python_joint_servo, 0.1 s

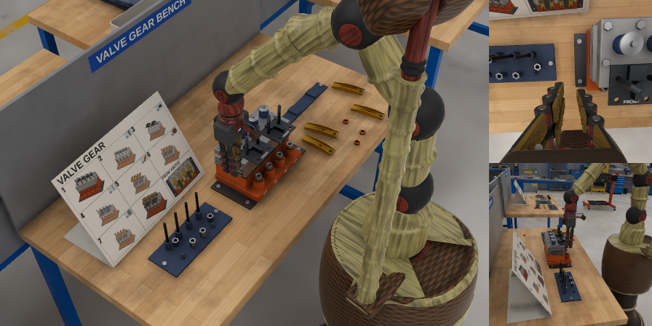R joints -17 3 25 110 -1 42 8, 477 132 182, 0 -1 -100, 16 -99 1, 20. Torso joints 189. Base. Camera -424 941 1451, 50 -47 -72, -70 -71 -2
arm.servo_j([-0.293, 0.056, 0.436, 1.916, -0.018, 0.731, 0.145])
arm.gripper.move(0.020)
torso.move(0.189)
base.move(0.000, 0.000, 0.000)

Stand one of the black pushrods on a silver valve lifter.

arm.servo_j([-0.375, 0.139, 0.426, 1.825, -0.004, 0.745, 0.215])
